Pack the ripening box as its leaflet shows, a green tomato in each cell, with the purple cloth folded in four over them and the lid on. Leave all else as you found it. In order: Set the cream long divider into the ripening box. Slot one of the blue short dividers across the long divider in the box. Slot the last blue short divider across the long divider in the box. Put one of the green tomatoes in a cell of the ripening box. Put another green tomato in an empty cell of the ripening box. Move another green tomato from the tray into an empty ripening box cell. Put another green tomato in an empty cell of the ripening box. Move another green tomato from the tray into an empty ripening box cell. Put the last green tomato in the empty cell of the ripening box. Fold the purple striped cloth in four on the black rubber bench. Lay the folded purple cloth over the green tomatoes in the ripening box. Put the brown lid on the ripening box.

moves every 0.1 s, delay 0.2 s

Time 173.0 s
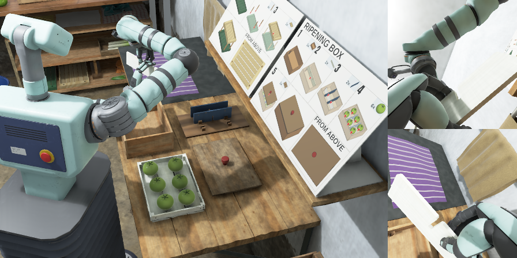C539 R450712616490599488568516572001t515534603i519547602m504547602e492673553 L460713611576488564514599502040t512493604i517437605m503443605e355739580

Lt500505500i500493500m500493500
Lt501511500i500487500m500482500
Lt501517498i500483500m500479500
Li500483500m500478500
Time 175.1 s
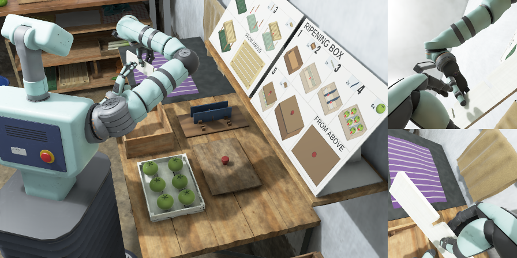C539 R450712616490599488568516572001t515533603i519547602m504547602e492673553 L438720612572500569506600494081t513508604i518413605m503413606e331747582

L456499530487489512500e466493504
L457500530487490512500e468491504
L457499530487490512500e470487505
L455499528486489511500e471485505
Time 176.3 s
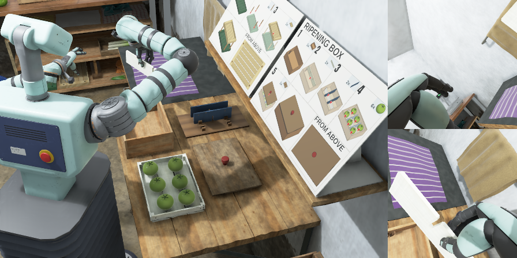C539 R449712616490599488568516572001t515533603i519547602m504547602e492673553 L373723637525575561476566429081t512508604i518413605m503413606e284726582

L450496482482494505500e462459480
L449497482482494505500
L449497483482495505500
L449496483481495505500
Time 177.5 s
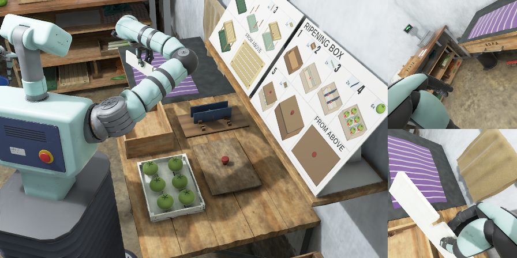C539 R449712616490599488568516572001t515533603i519547602m504547602e492673553 L316721617501600501483501401081t512508604i518413605m503413606e253690549

hold
hold
hold
L501498498
hold
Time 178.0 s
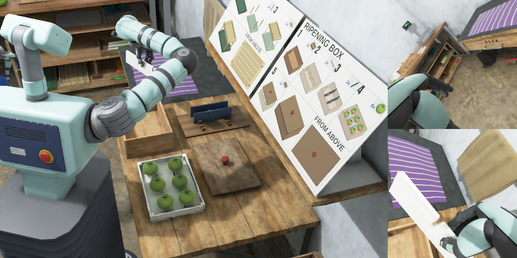C539 R449712616490599488568516572001t515533603i519547602m504547602e492673553 L316721617501600500484500401081t512508604i518413605m503413606e253690549

hold
hold
R500501497501495500500
R500503495501488500500
R500506493501482499500
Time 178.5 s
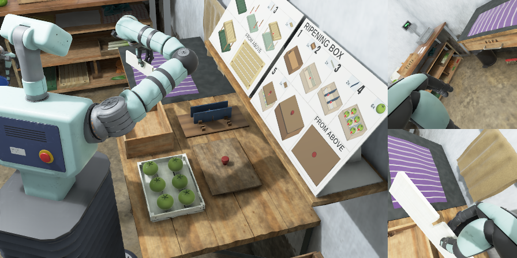C539 R449712616490599488566515574001t515533603i519547602m504547602e493674553 L316721617501600500484500401081t512508604i518413605m503413606e253689549

R500508492501479499500
R500509491501477500500e513526491
R500509491501476500500
R499509492501477500500
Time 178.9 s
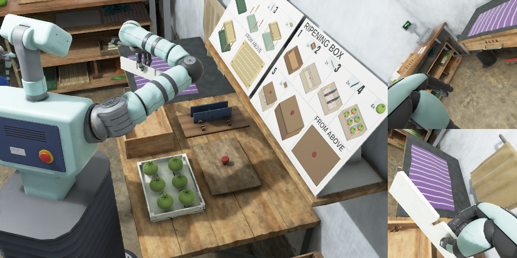C539 R449716613495599487540514591001t515533603i519547602m504547602e498682549 L316721617501600500484500401081t512508604i518413605m503413606e253690549

R499509492502477500500
R499509491502476499500 L500499498
R499509491501476499500
R499509491501477500500
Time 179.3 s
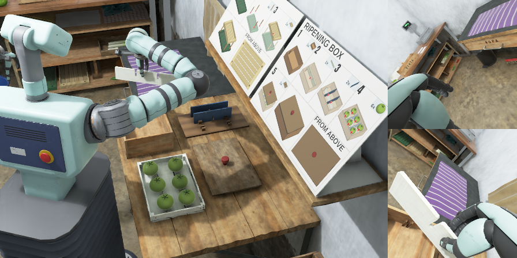C539 R448721610501599489505511599001t515533603i519547602m504547602e503691544 L316721617501600500484500401081t512508604i518413605m503413606e253690549

R500509492501477500500
R500509492501476499500
R499509491501476499500
R499509491501477500500e502518492
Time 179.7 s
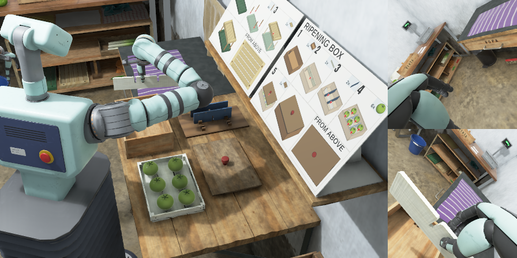C539 R448725607505600492470510595001t515533603i519547602m504547602e505698539 L316721617501600500484500401081t512508604i518413605m503413606e253690549

R499509491501477500500e500519494
R499509491501476499500
R499509491501476499500
R499508492501477500500
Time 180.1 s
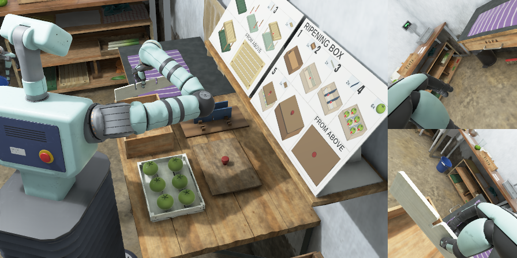C539 R448730603508600496438508578001t515533603i519547602m504547602e506706536 L316721617501600500484500401081t512508604i518413605m503413606e253689549

R499509492501477500500
R500509491501476499500
R500509491501476499500
R499509491502477500500
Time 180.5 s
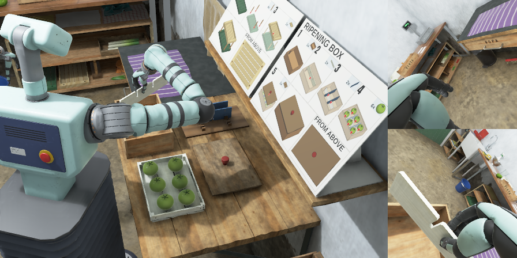C539 R447734600509600501415508551001t515533603i519547602m504547602e506710534 L316721617501600500484500401081t512508604i518413605m503413606e253689549

R499509491502477499500
R500508491501476499500
R500508492501476499500e494510505
R499509492501477499500
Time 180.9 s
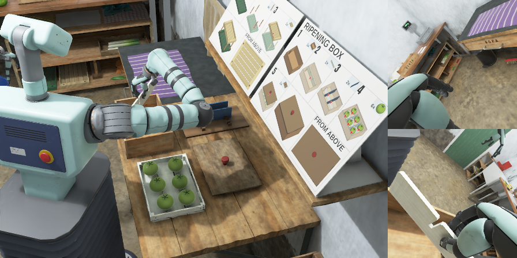C539 R447739597509599506402508518001t515533603i519547602m504547602e505714535 L316721617501600500484500401081t512508604i518413605m503413606e253689549

R499509491501477499500
R500508492501478500500
R500507493501481500500
R500505494501486499500
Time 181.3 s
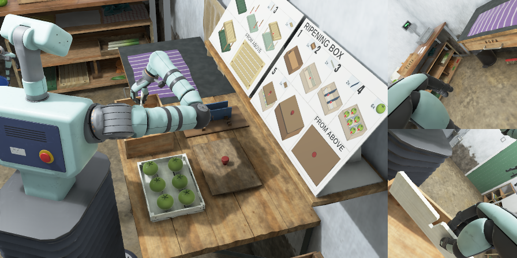C539 R447743594506599511402508483001t515533603i519547602m504547602e502717537 L316721617501600500484500401081t512508604i518413605m503413606e253690549

R500503495500490499500
R500501497500495500500
hold
hold
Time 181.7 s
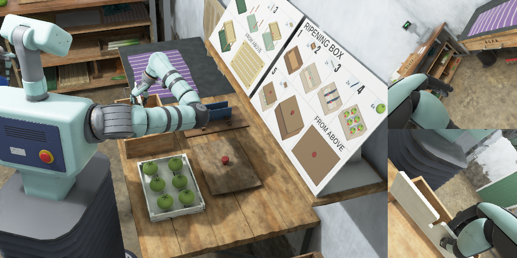C539 R446745593505599512406509468001t515533603i519547602m504547602e502718538 L316721617501600500484500401081t512508604i518413605m503413606e253690549

R500498499
hold
R501498499
hold
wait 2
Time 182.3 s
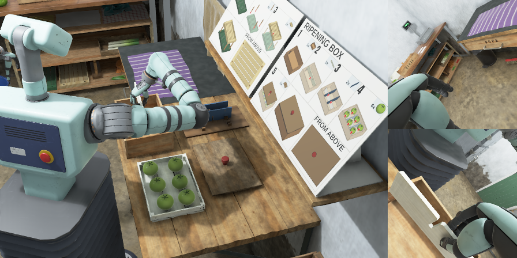C539 R446745593505599513406509468001t515533603i519547602m504547602e502718538 L316721617501600500484500401081t512508604i518413605m503413606e253690549

R501503499501500499500
R501507500
R500509500
R501509498
R501506496
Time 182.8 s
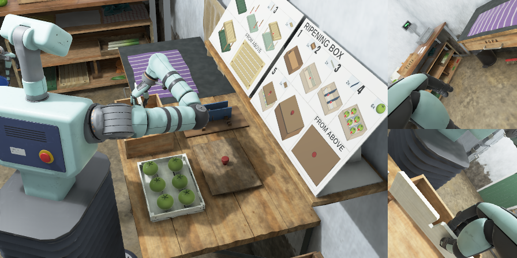C539 R447748593506599513406510468001t515533603i519547602m504547602e501719537 L316721617501600500484500401081t512508604i518413605m503413606e253690549

R502503494
R502504496500500499500
R500506498499500499500
R500509500497500499500
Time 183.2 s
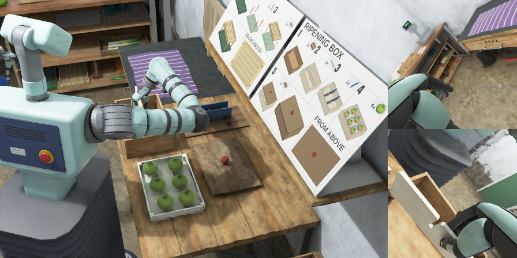C539 R447751592506599513406510468001t515533603i519547602m504547602e501721536 L316721617501600500484500401081t512508604i518413605m503413606e253690549

R500510501497499499500
R499509501497500499500
R499508501
R500504500499500500500
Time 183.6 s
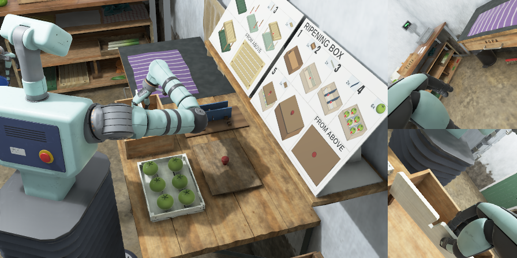C539 R447755592507599509406510467001t515533603i519547602m504547602e500722537 L316721617501600500484500401081t512508604i518413605m503413606e253690549

R500501500
R500499500
hold
hold
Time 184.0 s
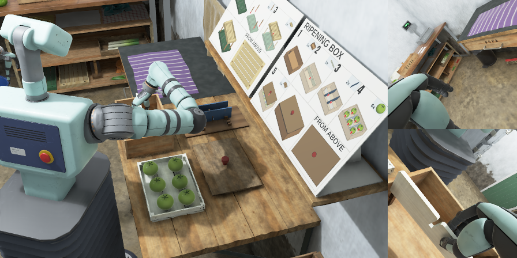C539 R447757593508599508406510467001t515533603i519547602m504547602e499723538 L316721617501600500484500401081t512508604i518413605m503413606e253690549

R500501499
R500505499501499499500
R500506499
R500507499
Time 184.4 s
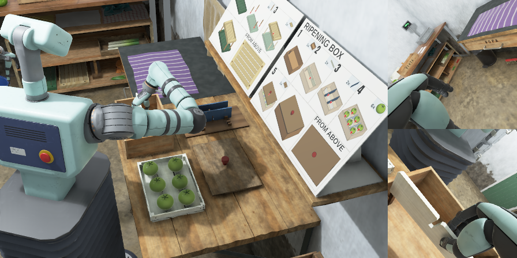C539 R447758593508599508406510467001t515533603i519547602m504547602e499724537 L316721617501600500484500401081t512508604i518413605m503413606e253690549

R501508499e496509498
R501510499
R500511499
R500511499
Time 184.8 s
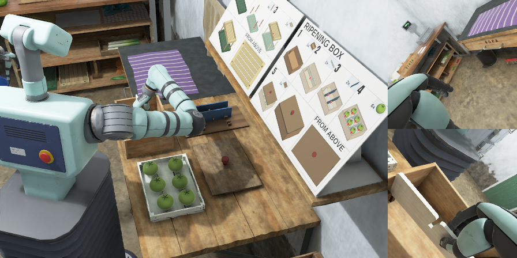C539 R447763593508599508406511466001t515533603i519547602m504547602e498727536 L316721617501600500484500401081t512508604i518413605m503413606e253689549

R500512499
R500512499
R500512499
R500510499
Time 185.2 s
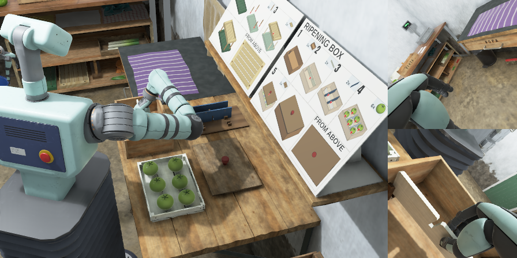C539 R447768593508599508407511466001t515533603i519547602m504547602e496730536 L316721617501600500484500401081t512508604i518413605m503413606e253689549

R501507499
R501504499
R500502499
hold
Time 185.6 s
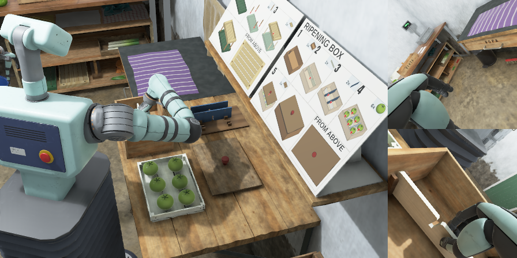C539 R447773593508599508407511466001t515533603i519547602m504547602e495732535 L316721617501600500484500401081t512508604i518413605m503413606e253689549

hold
hold
R500497499t500507498i499496499m500498499
Rt499500500i500499500m500499500
Rt500499500i500501500m500501500
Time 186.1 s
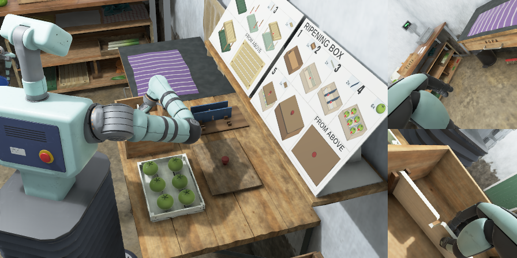C539 R447773593508599508406511466001t515533603i519547602m504547602e495733535 L316721617501600500484500401081t512508604i518413605m503413606e253689549

R501498499t500499500i500502500m500502500
Rt500498500i500502500m500503500
Rt500498500i501503500m500503500
Rt500497500i501503500m500503500
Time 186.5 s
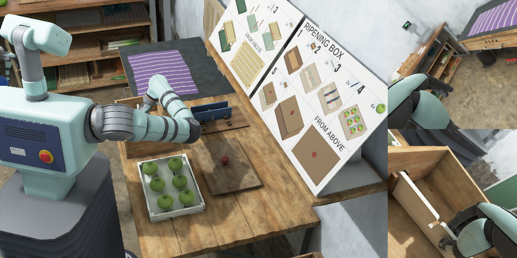C539 R447773593508599508407511466006t515531604i519550603m504549602e495732535 L316721617501600500484500401081t512508604i518413605m503413606e253689549

Rt500494500i500504501m500503501
R500495499t499493501i499505502m500505502
R500485499t499494501i498504502
R500473499t499496501m499504502
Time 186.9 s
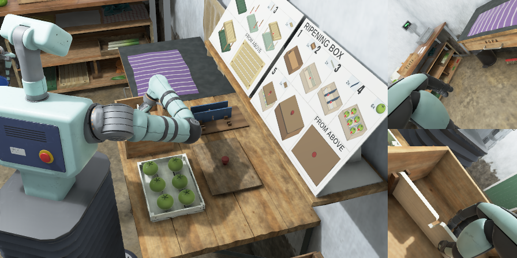C539 R447772593508599508406511466015t514526604i520554604m504553603e495732535 L316721617501600500484500401081t512508604i518413605m503413606e253689549

R502460499500501500500t499497500i499502501
R507455501500505501500m499502501
R519463505500515502500e512481496
R530475509500524502500
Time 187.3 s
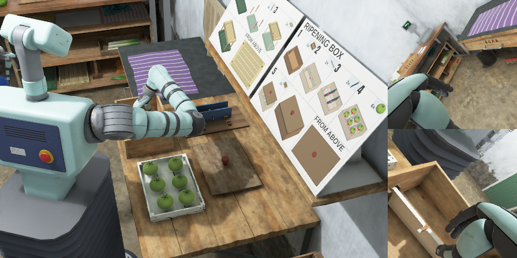C539 R448757593509599509405511469023t513521604i518557605m503557605e500723537 L316721617501600500484500401081t512508604i518413605m503413606e253689549

R536488511500528502500
R539497512500529503500
R539499512500529503500
R538499511500529502500
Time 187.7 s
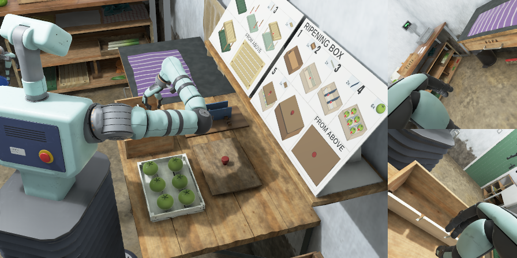C539 R463751598508600505401507509024t513521604i518558605m503557605e505719529 L316721617501600500484500401081t512508604i518413605m503413606e253689549

R538499511500530502500
R538499512501530502500
R538499512501530502500
R539499511500530502500
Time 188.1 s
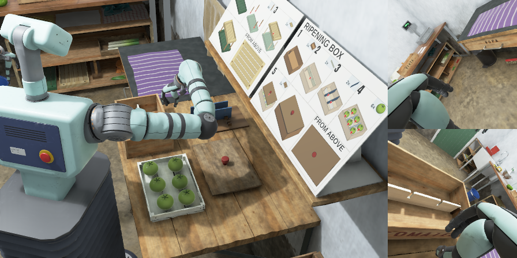C539 R480751604505600501415503552024t513521604i518558605m503557605e509718522 L316721617501600500484500401081t512508604i518413605m503413606e253689549

R538498512501529501500e502500494
R538500512501529501500
R539505512500528502500
R540510512500525501500
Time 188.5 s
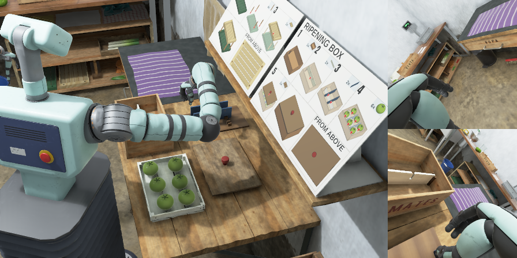C539 R499751610501600500451501587024t513521604i518558605m503557605e510717519 L316721617501600500484500401081t512508604i518413605m503413606e253689549

R542516512501518500500
R542520512501511500500
R538521511
R532518509
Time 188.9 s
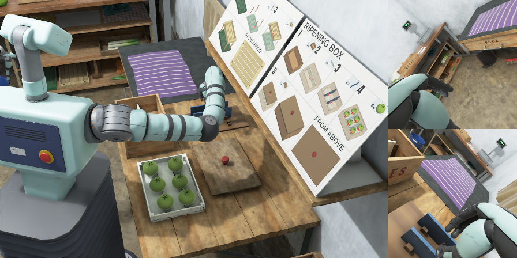C539 R516758615499600500472500596024t513521604i518558605m503557605e508719522 L316721617501600500484500401081t512508604i518413605m503413606e253689549

R522513506
R512508503
R505503501
hold
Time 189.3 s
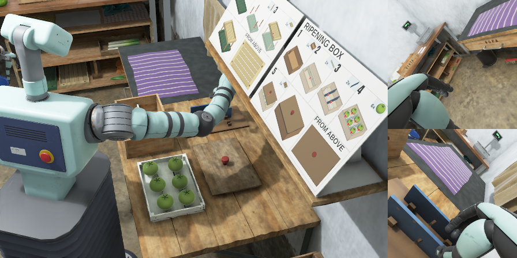C539 R527765618499600500473500596024t513521604i518558605m503557605e505720530 L316721617501600500484500401081t512508604i518413605m503413606e253689549

hold
hold
hold
R499508500
R498518500
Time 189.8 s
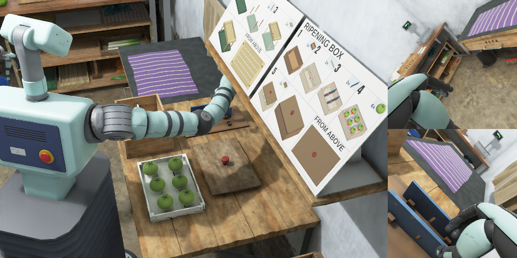C539 R527765618500600500473500596024t513521604i518558605m503557605e505720531 L316721617501600500484500401081t512508604i518413605m503413606e253689549

R499518500
R499514500
R499507500
hold
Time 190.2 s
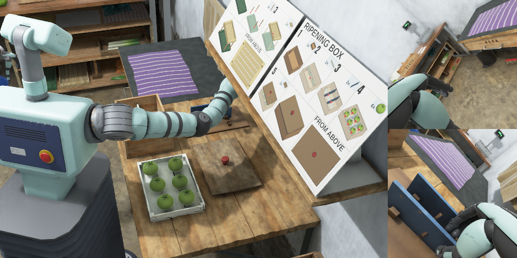C539 R527773619500600500473500596024t513521604i518558605m503557605e502723532 L316721617501600500484500401081t512508604i518413605m503413606e253689549

hold
Rt500507500i500496500m500496500
Rt500510499i500492498m500492497
Rt501513498i500492498m500492497
Rt502513496i500492497m500492496
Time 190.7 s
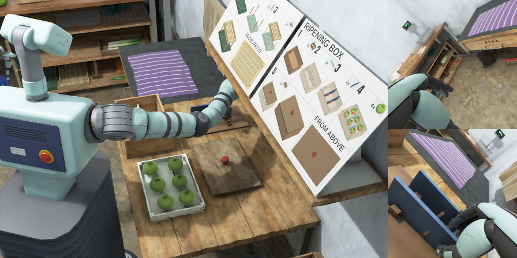C539 R527773619500600500473500596016t513526604i518554605m503554605e502723533 L316721617501600500484500401081t512508604i518413605m503413606e253689549

Rt502513496i500492497m500493497
Rt502512496i499492497m501493498
Rt501513495i499492497m501493497
Rt501514494m501494497
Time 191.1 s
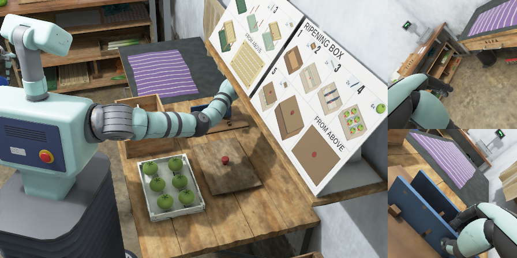C539 R527773619500600500473500596002t514533603i518548603m503548602e502723533 L316721617501600500484500401081t512508604i518413605m503413606e253689549

hold
hold
R498486499
R495473498
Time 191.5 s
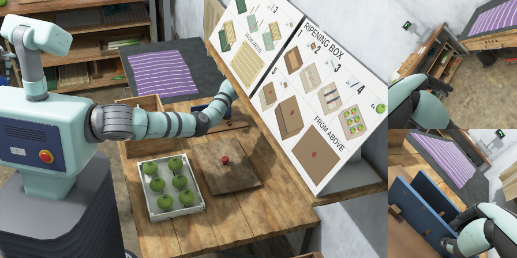C539 R527773619500600500473500596001t514534603i518547603m504548602e502723533 L316721617501600500484500401081t512508604i518413605m503413606e253689549

R480469493
R463470488
R455470486
R454470486
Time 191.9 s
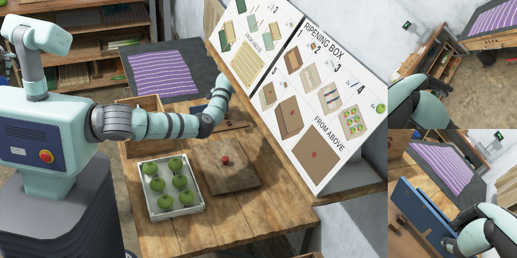C539 R518762616501600500473500596001t514534603i518548603m504547602e507720524 L316721617501600500484500401081t512508604i518413605m503413606e253689549

R456467487
R458465490
R456472493500498501500
R452482495500497501500
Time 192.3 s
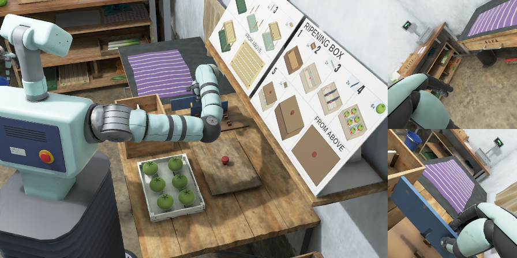C539 R499748611501600500473500596001t515534603i518548603m504547602e511715517 L316721617501600500484500401081t512508604i518413605m503413606e253689549

R448492496500497501500
R446499497500496502500
R445502497501496502500
R445502497501496501500
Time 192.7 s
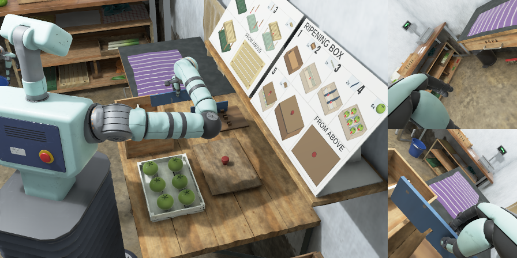C539 R476744610500600500468500595001t515534603i518548603m504547602e510714521 L316721617501600500484500401081t512508604i518413605m503413606e253689549

R449501497500496501500
R455501498500497501500
R466501498500497501500
R478500498e492508510
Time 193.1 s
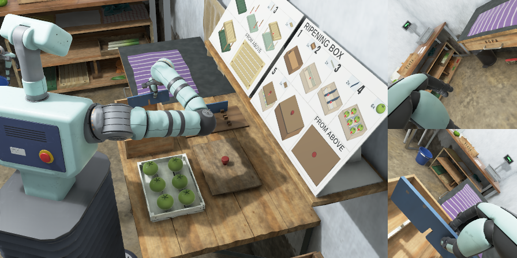C539 R454745609500600501464499593001t515534603i518548603m504547602e506718529 L316721617501600500484500401081t512508604i518413605m503413606e253689549

R490499498
hold
hold
hold
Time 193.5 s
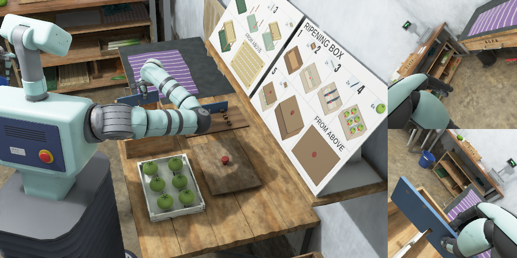C539 R448746609499600501462499593001t515534603i518548603m504547602e504719532 L316721617501600500484500401081t512508604i518413605m503413606e253689549

hold
R503501499501501498500
R505505498502502497500
R503508498
R500508498500501499500
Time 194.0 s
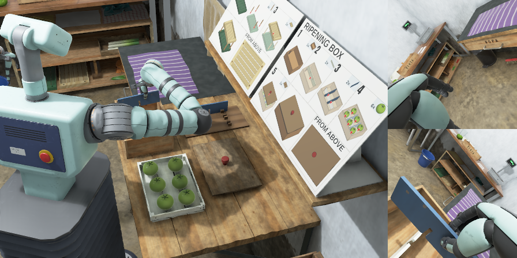C539 R449747609501600502463498593001t515534603i518548603m504547602e504720531 L316721617501600500484500401081t512508604i518413605m503413606e253689549

R497506498
R496504498
R497504498500500501500
R500506499500500502500
